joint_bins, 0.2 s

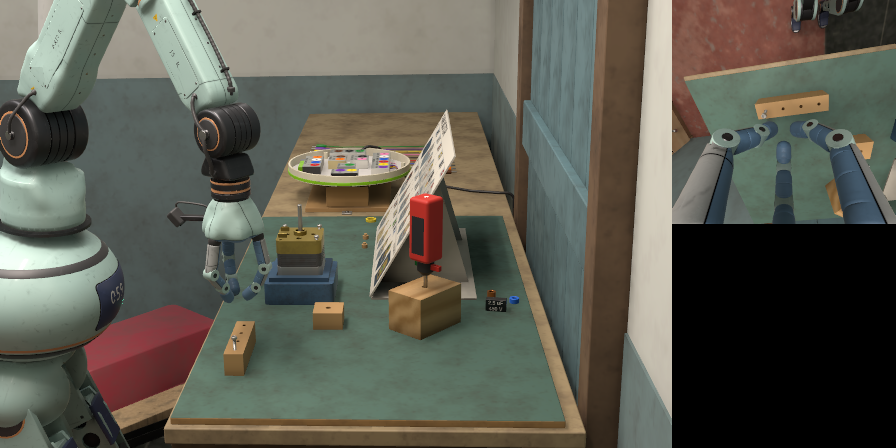R joints 34 24 117 6 35 -91, 353 -245 132, 0 0 -100, 62 79 0, 17, tips 0 -17 146, 15 8 146, -15 8 146. Torso joints 306. Base. Camera 614 -1718 693, -7 95 -29, 100 6 -2

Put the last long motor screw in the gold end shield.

137 140 121 131 124 114 31 128 128 128 128 128 128 128 128 128 128 128 128 128
